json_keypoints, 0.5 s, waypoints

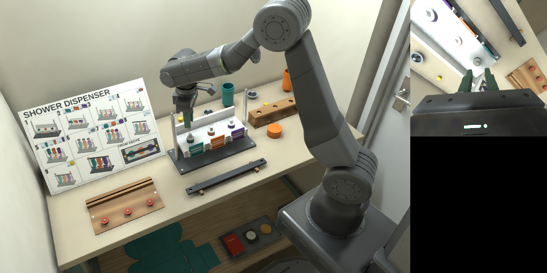R 556 198 178, 0 1 -100, -71 70 0, 27. Base. Camera -230 614 907, 63 -39 -67, -54 -84 -3
{"arm": {"points": [555.8, 197.4, 297.6, 572.4, 181.7, 177.6, 539.4, 214.5, 177.7]}, "base": [0.0, 0.0, 0.000]}

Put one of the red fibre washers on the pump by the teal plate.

{"arm": {"points": [485.2, 249.8, 284.3, 506.5, 229.4, 164.3, 463.8, 270.9, 164.4]}, "base": [-0.1, -0.2, 0.000]}
